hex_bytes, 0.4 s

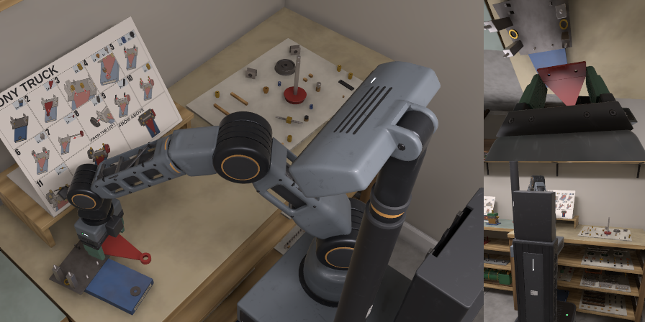R -300 1066 689, 0 100 1, 42 0 91, 68. Base. Camera 1186, 0 76 65, 100 0 0

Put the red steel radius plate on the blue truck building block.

8396388F180280083C625800800800
